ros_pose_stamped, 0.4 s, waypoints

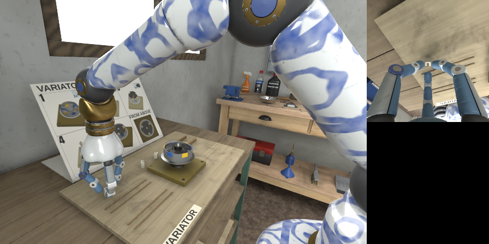R 573 134 43, 0 0 -100, -80 -60 0, 20, tips 0 -18 147, 16 9 146, -16 9 146. Base. Camera 218 374 356, 49 -81 -32, -85 -53 5
pose: {position: {x: 0.5729, y: 0.1337, z: 0.0434}, orientation: {x: 0.896, y: -0.445, z: -0.001, w: 0.002}}
gripper: {position: 0.0204}
thumb: {thumb_x: 0.0000, thumb_y: -0.0177, thumb_z: 0.1465}
index: {index_x: 0.0157, index_y: 0.0092, index_z: 0.1463}
middle: {middle_x: -0.0162, middle_y: 0.0094, middle_z: 0.1461}
base: {forward: 0.0000, left: 0.0000, turn_left: 0.000}

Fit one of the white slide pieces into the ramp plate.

pose: {position: {x: 0.5729, y: 0.1338, z: 0.0356}, orientation: {x: 0.896, y: -0.444, z: -0.001, w: 0.002}}
gripper: {position: 0.0131}
thumb: {thumb_x: 0.0000, thumb_y: -0.0127, thumb_z: 0.1457}
index: {index_x: 0.0126, index_y: 0.0071, index_z: 0.1463}
middle: {middle_x: -0.0124, middle_y: 0.0074, middle_z: 0.1451}
base: {forward: 0.0000, left: -0.0002, turn_left: 0.000}
